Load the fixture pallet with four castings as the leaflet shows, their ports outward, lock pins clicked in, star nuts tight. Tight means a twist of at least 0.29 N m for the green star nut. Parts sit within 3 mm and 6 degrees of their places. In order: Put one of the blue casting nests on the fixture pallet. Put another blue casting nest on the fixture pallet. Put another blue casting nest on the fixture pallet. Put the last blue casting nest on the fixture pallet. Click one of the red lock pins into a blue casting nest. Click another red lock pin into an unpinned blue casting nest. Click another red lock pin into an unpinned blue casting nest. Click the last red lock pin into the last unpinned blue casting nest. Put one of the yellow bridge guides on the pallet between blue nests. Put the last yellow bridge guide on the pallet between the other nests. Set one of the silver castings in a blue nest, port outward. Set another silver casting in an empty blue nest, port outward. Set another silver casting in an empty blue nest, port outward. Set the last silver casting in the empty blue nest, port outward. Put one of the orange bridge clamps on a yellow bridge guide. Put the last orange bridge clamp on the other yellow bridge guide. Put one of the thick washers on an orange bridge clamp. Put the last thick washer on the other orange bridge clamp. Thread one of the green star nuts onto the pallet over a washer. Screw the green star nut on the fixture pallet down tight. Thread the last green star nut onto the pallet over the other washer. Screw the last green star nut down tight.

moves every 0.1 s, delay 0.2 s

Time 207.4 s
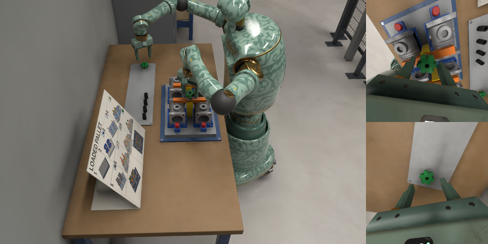C546 R440756627500600500413500451066e495695673 L505737522500600500409500542057e534687456

L500499500500444500500
L501500500500444500500
L501500501500443500500
L501499501500443500500
L500499500500443500500e503491504
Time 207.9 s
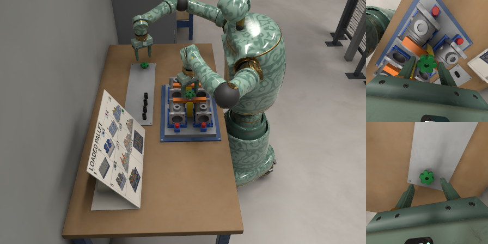C546 R440756627500600500413500451066e495695673 L505737522501600500420501440057e536680457

L500499500500444500500e501498501
L501499500500444500500e500501500
L501500500500444499500e500500500
L501500500500448499500e500501499
L501499500500467500500
